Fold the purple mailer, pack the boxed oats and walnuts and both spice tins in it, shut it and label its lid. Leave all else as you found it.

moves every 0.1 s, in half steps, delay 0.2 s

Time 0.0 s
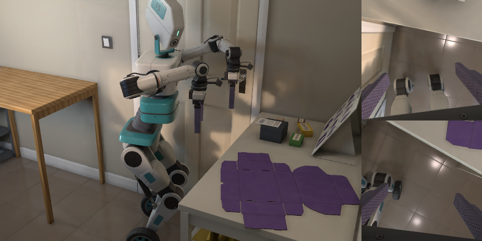C523 R519682656500600500486500401128e449628633 L566684735500600500486500401128e551620809

hold
B500500498
B500500493
B500500485
B500500477
R498500499 B500500470
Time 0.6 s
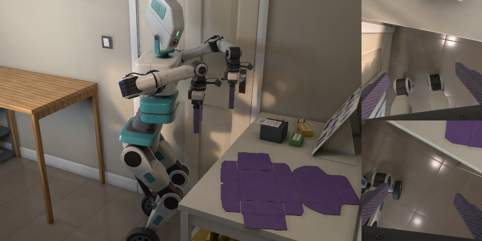C523 R517682655500600500484500401128e446628633 L565684733500600500483500401128e552620807

B500500463
L499500497 B500500457
B500500451
R498500499 B500500445
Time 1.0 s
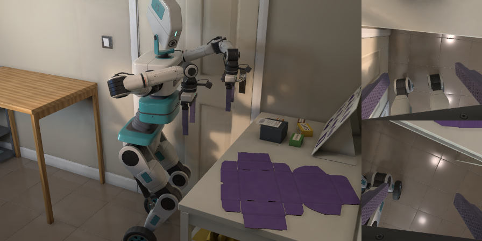C523 R504682650500600500473500404128e431628636 L560684722500600500473500404128e556620796

B500500439
B500500434
B500500430
B500500426
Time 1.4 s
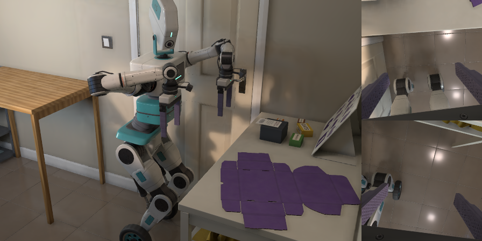C523 R481682644500600500456500410128e407628643 L550684704500600500456500410128e559620778

R498500499 B500500423
B500500421
B500500419
B500500418
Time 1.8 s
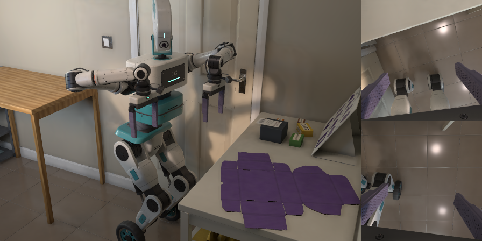C523 R448682642500600500434500425128e380628659 L530684682500600500434500425128e559620755

B500500418
B500500418
B500500419
B500500420
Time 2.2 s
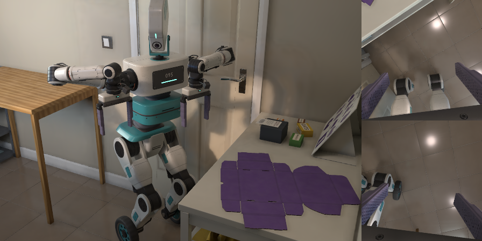C523 R417682649500600500417500444128e355628683 L507684668500600500417500444128e553620730

B500500423
B500500426
B500500430
B500500433
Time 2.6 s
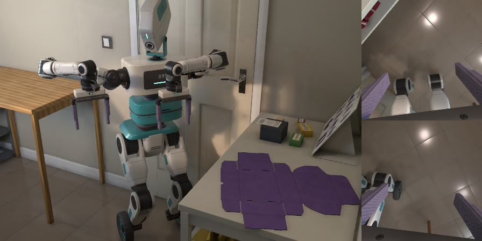C523 R391682663500600500406500465128e338628710 L482684660500600500406500465128e541620709

B500500438
B500500444
B500500450
B500500456
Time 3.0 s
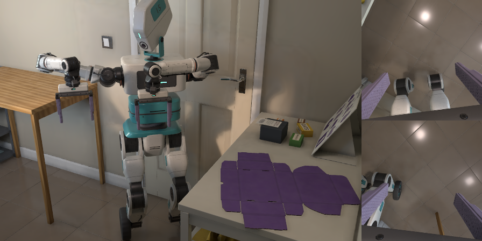C523 R374682676500600500402500481128e329628735 L464684657500600500402500481128e529620695

R501500498 B500500462
B500500469
B500500476
R502500501 B500500484
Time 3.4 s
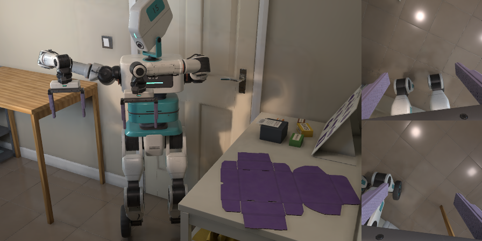C523 R364682687500600500400500493128e327628750 L451684658500600500400500493128e520620687

R503500499 L503500499 B500500491
hold
hold
hold
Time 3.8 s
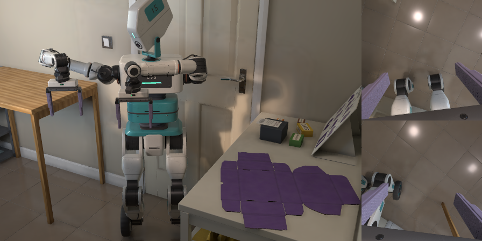C523 R362682690500600500400500496128e326628755 L447684658500600500400500496128e517620685

hold
R500498500 L500498500
R500488500e500488500 L500486500e500486500
R500472500e500470500 L500472500e500470500
R500458500e500458500 L500458500e500460500
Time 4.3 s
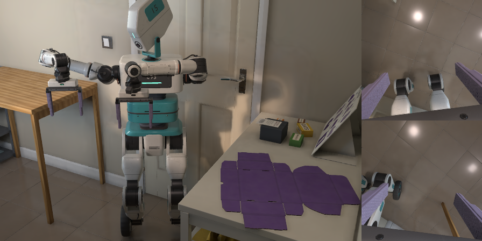C523 R362681689500600500400500496128e326627754 L448683658500600500400500496128e517619685

R500448500e500454500 L500450500e499456502
R500450500e500456500 L500450500e499456502
R500456500e500458500 L500454500e499458502
R500460500e500460500 L500460500e500460500
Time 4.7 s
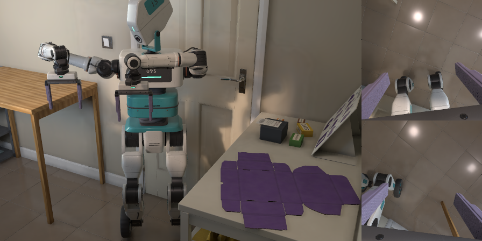C523 R362670690500600500400500496128e326617754 L448672658500600500400500496128e517610686

R500462500e500460500 L500464500e500460500
R500462500e500462500 L500464500e500460500
R500462500e500462500 L500462500e500462500
R500462500e500462500 L500462500e500462500
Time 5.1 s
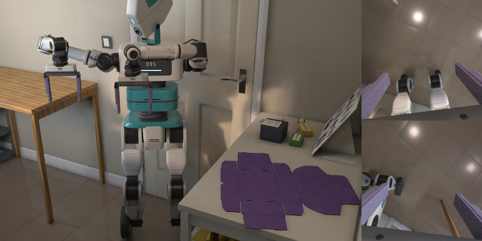C523 R362661690500600500400500496128e326608754 L448663658500600500400500496128e517601686

R500466500e500464500 L500466500e501464498
R501476498e498468499 L500476500e501468496
hold
R500500500
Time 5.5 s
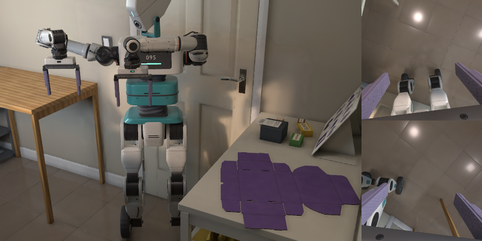C523 R362654689500600500400500496128e326600754 L448656658500600500400500496128e517593685

hold
hold
hold
B501500500
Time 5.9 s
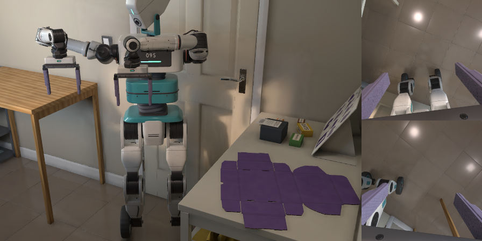C523 R362654689500600500400500496128e326600754 L448656658500600500400500496128e517593685

B506500500
B516500501
B528500501
B538500501
B546500501
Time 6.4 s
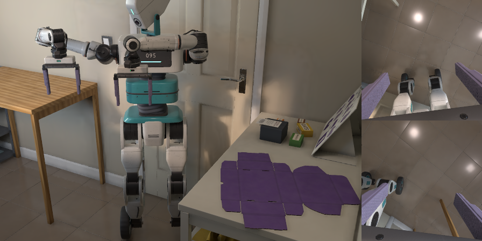C523 R362654683500600499400500496128e326600748 L448656652500600500400500496128e518593679

B553500502
B559500502
B564500502
B566500502
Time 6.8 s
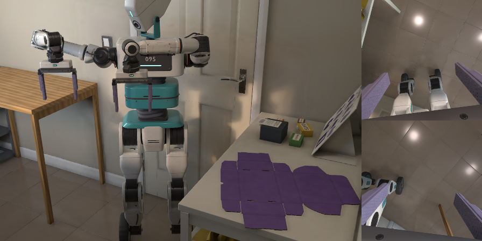C523 R363654660500600500400500496128e327600724 L450656629500600500400500496128e519593656

B565500502
B563500502
B560500502
B555500502
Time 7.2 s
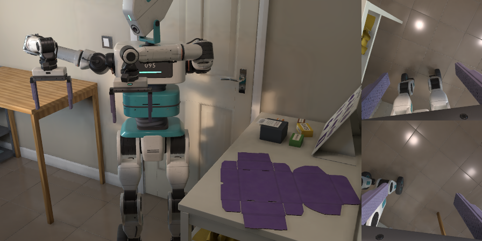C523 R365654630500600500400500495128e329600694 L452656600500600500400500495128e521593628

B549500501
B540500501
B531500501
B520500501
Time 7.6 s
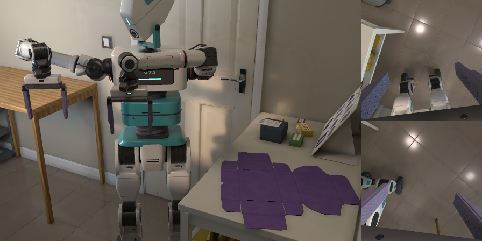C523 R367654607500600500400500495128e330600672 L453656577500600500400500495128e523593606

B509500500
B502500503
B499500509
B498500517
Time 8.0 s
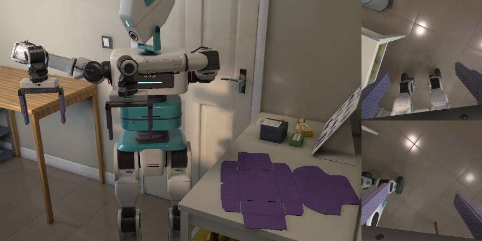C523 R367654602500600500400500494128e330600666 L454656572500600500400500494128e523593601

B498500526
B499500534
R503500499 B499500541
L503500499 B498500548
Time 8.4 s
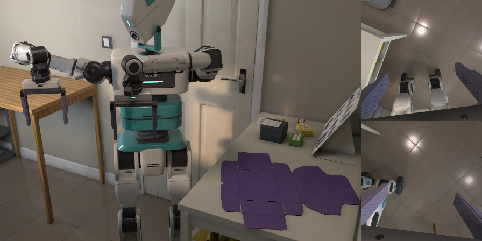C523 R372654597500600500401500488128e332600657 L460656573500600500401500488128e529593606

B497500555
B496500561
B496500566
B496500571
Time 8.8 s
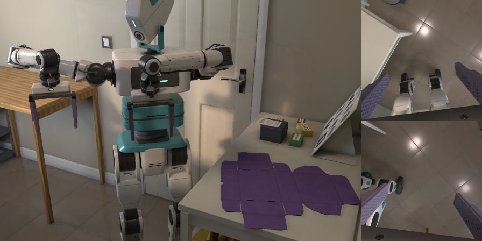C523 R389654583500600500404500471128e338600636 L480656575500600500404500471128e541593619

B496500575
B495500577
B495499579
B495499581
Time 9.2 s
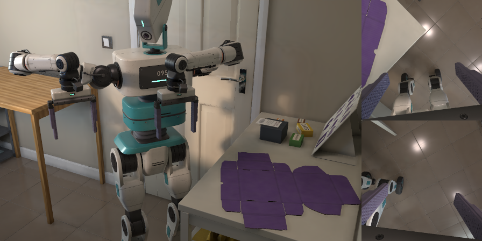C523 R410654572500600500412500452128e351600611 L501656582500600500412500452128e553593640

R501500498 L500500500 B495500582
R503500499 B495500581
B495500579
B496499577
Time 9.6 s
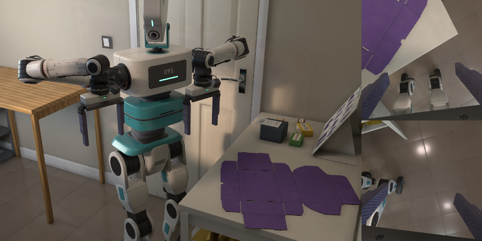C523 R439654564500600500427500432128e372600587 L524656596500600500427500432128e560593666

B496499575
L500500500 B496500571
B496500566
B496500561
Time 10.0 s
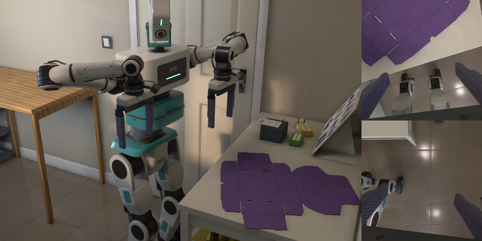C523 R470654563500600500447500415128e396600570 L544656616500600500447500415128e561593690

R498500499 B497500555
B497500548
B498500542
L498500499 B498500534
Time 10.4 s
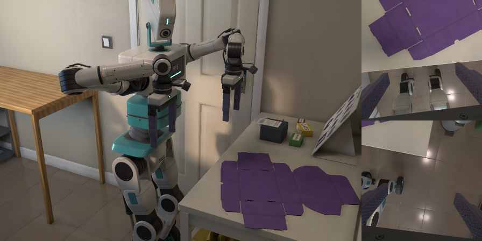C523 R488654567500600500460500408128e416600562 L553656631500600500460500408128e558593708

L499500497 B498500526
R498500499 B499500518
B500500510
R498500499
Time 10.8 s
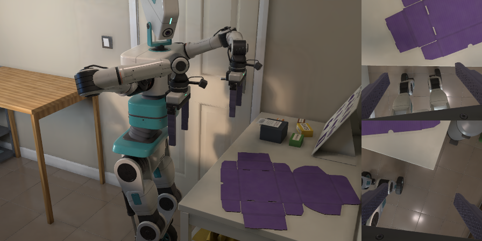C523 R499654571500600500470500405128e426600559 L557656641500600500469500405128e555593716

hold
hold
hold
L500500500
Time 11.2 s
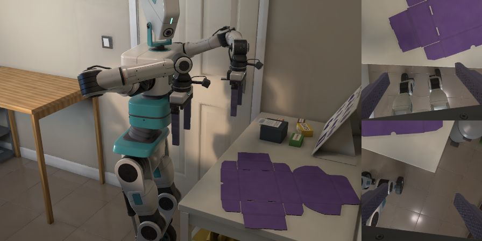C523 R499654571500600500471500404128e426600558 L558656641500600500470500404128e555593716

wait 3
L497502497499498502500
L489504489496496505500
L479506481490492509500
L471508476488488515500e505506508
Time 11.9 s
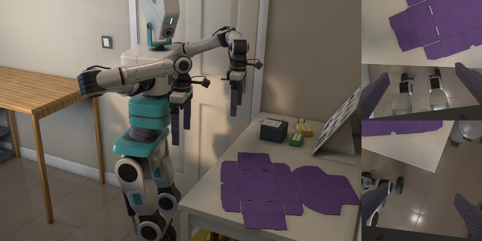C523 R500654571500600500471500404128e426600558 L557656640498600499472498404128e555593716

L462510470486484520500e505506508
L455508461482480525500e509514510
L449502454480476531500e511516511
L443496448478472534500e510516513
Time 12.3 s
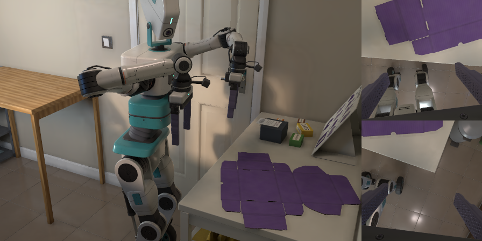C523 R499654571500600500471500404128e426600558 L550658635487599489482487402128e556595718

L436490443478466541500e512520513
L436480439479460548500e513526516
L438466438479456554500e514526514
L446454434481452561500e514528518
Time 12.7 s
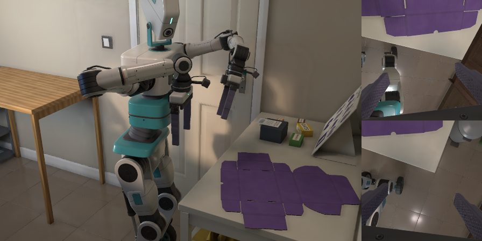C523 R499654571500600500471500404128e426600558 L537657623466588468512470405128e559600720

L455444433484448569500e514530520
L470436435488444575500e514532520
L490428438492442581500e513534522
L512426440494440588500e513538522
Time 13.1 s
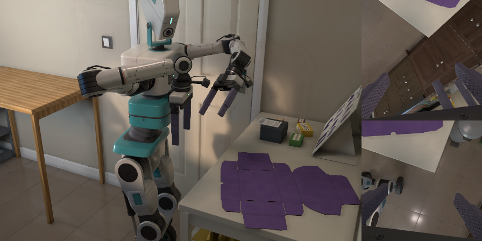C523 R500654571500600500471500404128e426600558 L526646608447561441560477423128e562605724

L538432446499438592500
L562442456501436597500
L587456465503436602500
L606480477508436606500
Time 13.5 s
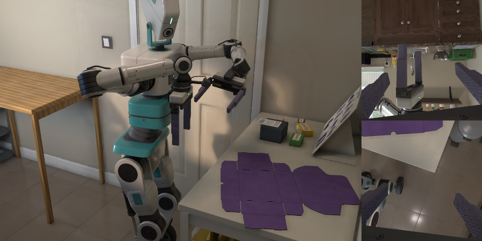C523 R499654571500600500471500404128e426600558 L531631596453524415587528460128e564613729

L619508491510436607500
L627538509512434608500
L627568526514434608500
L620596544515432605500
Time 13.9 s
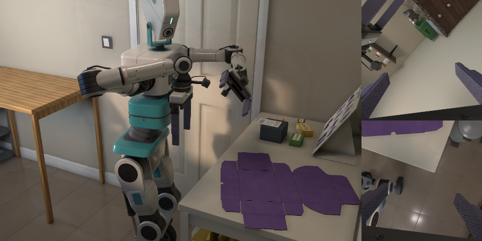C523 R499654571500600500471500404128e426600558 L554629592489506401547588500128e565622735

L605622562517432601500
L583642579518430597500e498540527
L563650593521430590500e498530523
L544632592524436571500e498522512
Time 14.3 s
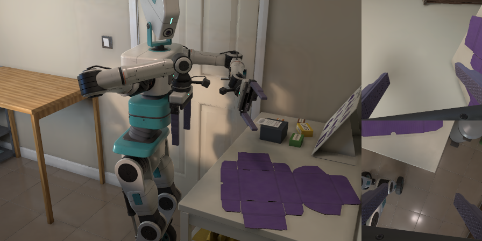C523 R499654571500600500471500404128e426600558 L579652604529526408464592514128e565631741

L538588573527446547500e498512489
L536540546530456522500e499498463
L532510529531466508500e499488448
L521496528533474504500e497488447
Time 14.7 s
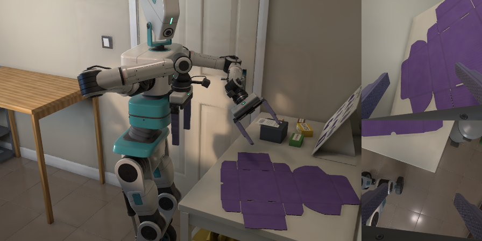C523 R500654571500600500471500404128e427600558 L589676621546558433422563501128e565634740

L508494529533480504500e494492448
L497496531532482506500e494488450
L490496531529484507500e492490454
L484494530529486509500e492492460
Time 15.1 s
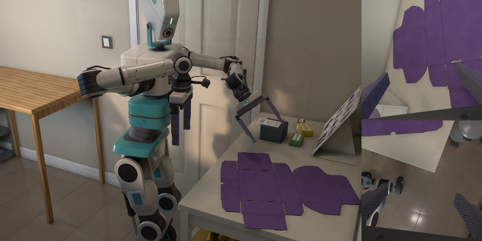C523 R499654571500600500471500404128e427600558 L592676628554573458419559501128e564632729

L480496531527490508500e492490465
L478494528523492507500e493492469
L480496524521492508500e492496471
L481496522519494507500e492496476
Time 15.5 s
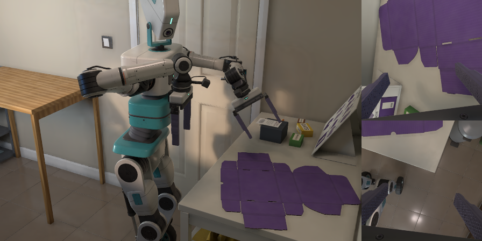C523 R499654571500600500471500404128e427600558 L588675634551583479416553505128e562630722

L482496519515496506500e493494478
L486496514511496504500e495496485
L490498509507498503500e496500488
L493498506506498502500
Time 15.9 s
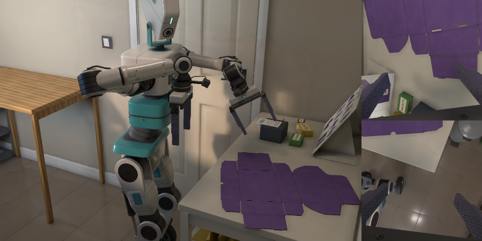C523 R499654571500600500471500404128e427600558 L583674639547588493413548508128e561629717

hold
hold
hold
hold
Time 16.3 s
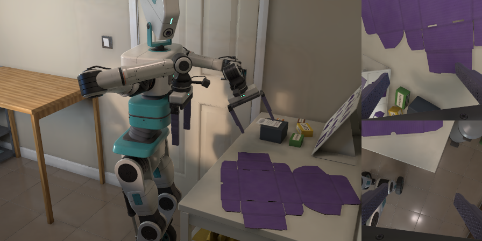C523 R499654571500600500471500404128e427600558 L583674640547588496412547508128e561629716

R505502504503502499500
R510504513508502497500e498500499
R519506522514504492500e498504499
R529506531520508488500e501508498
R537506538525512486500e499510497
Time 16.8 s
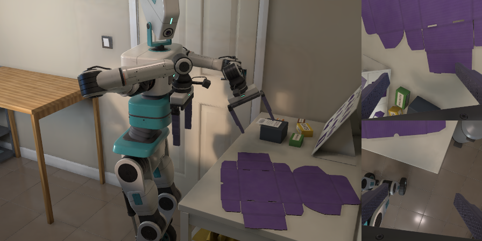C523 R503655574504600507468508406128e427601558 L583674640547588496412547508128e561629716

R546502548530514484500e500514496
R556498554535518481500e502518494
R564490557542522480500e504518495
R572480558547526479500e502520494
